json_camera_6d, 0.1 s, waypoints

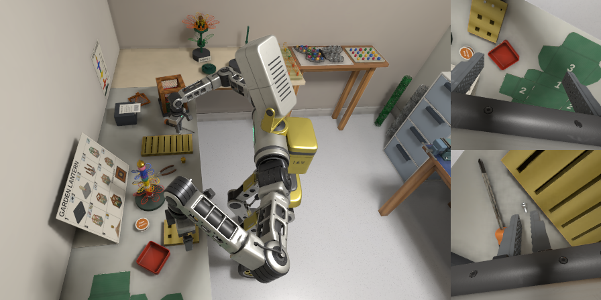R -260 -114 1521, -6 65 76, -33 70 -63, 14. L -124 238 825, -6 65 76, 31 73 -61, 110. Base. Camera 1925, 5 -65 -76
{"right": {"position": [-0.260, -0.114, 1.521], "rotation": [0.941, 0.288, -0.177, -0.334, 0.704, -0.626], "gripper": 0.014}, "left": {"position": [-0.124, 0.238, 0.825], "rotation": [0.951, -0.196, 0.240, 0.305, 0.734, -0.606], "gripper": 0.110}, "base": [0.000, 0.000, 0.000]}

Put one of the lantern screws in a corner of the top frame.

{"right": {"position": [-0.260, -0.106, 1.529], "rotation": [0.946, 0.277, -0.170, -0.321, 0.710, -0.627], "gripper": 0.014}, "left": {"position": [-0.124, 0.238, 0.825], "rotation": [0.951, -0.196, 0.240, 0.305, 0.734, -0.606], "gripper": 0.110}, "base": [0.000, 0.000, 0.000]}
